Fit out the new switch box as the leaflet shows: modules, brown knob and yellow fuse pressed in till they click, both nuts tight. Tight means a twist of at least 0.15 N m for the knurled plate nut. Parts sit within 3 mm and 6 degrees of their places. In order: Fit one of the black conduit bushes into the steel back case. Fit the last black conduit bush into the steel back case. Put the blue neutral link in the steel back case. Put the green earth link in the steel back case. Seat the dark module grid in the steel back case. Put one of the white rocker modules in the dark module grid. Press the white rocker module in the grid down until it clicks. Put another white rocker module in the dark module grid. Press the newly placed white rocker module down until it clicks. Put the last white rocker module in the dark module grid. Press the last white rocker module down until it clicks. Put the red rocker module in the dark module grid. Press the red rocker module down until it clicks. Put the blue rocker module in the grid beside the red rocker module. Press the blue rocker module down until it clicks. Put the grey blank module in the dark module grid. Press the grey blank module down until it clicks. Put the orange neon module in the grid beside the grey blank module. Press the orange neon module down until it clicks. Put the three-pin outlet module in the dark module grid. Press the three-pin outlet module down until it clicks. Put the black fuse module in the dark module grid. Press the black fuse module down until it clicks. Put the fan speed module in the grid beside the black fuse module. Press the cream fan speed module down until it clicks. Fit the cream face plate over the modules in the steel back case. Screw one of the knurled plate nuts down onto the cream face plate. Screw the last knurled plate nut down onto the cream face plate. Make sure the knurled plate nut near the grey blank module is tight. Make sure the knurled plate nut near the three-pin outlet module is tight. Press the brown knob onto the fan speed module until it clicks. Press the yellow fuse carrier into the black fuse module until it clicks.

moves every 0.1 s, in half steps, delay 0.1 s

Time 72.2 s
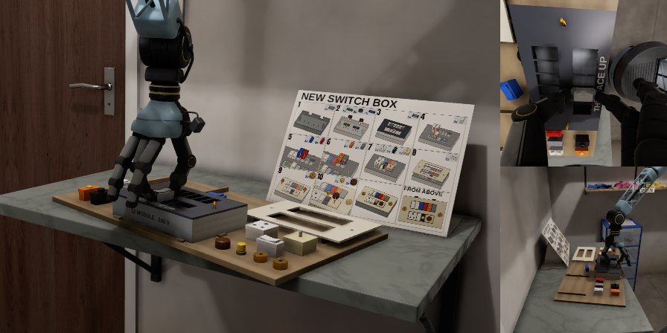C512 R458573538499600499434498425040t500467676i530596676m500530678r470595676e434424459

hold
Rt500507498m500489497
R501502498500498500500t500501500m500498500
Rt500499500m500501500
hold
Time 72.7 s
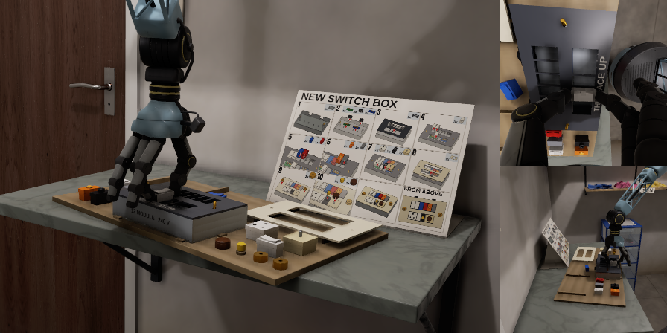C512 R458573538499600499434499425041t500467676i530596676m500531678r470595676e434424459

R500502500500502500500t500499500
R500500500t500498500m500500499
R500494500t500495500m500503499
R500486500t500494500m500504500
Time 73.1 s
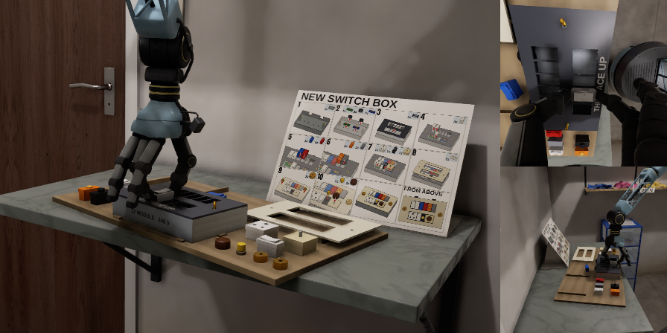C512 R458573538499600499434499425044t500465675i530596676m500532678r470595676e434424459

R500476500t500496500i500502499r500502499
R497470497t500499500i500515492r500515491
R484478483i500517491r500517491
R470490468501500498500i500516490m500501500r500516490
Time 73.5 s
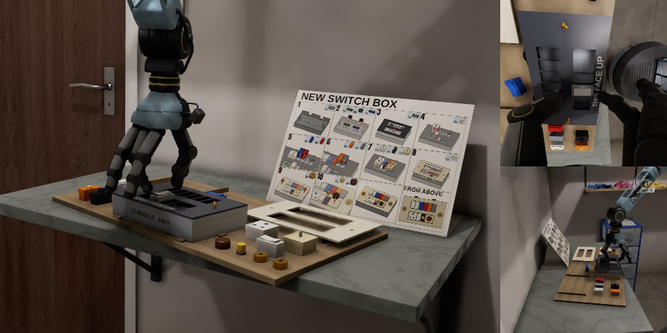C512 R458568537499600499434499425052t500461675i530604672m500535678r470603672e432421458

R466500461i500514490r500515489
R470504466501500498500i500512490r500512490
R481516480r500510492
R493524494i500505496
